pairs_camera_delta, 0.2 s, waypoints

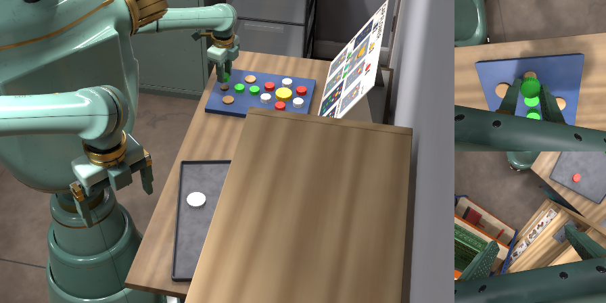R -190 89 1163, 3 71 70, 80 -44 42, 110. L -9 -236 2070, 3 72 69, 53 -60 60, 32. Base. Camera 1348, -3 -72 -70

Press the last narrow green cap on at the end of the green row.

R: position x=+0 y=+0 z=+0 | L: position x=+0 y=+0 z=+0 grip=-10 | base forward=+0 left=+0 turn_left=+0.0
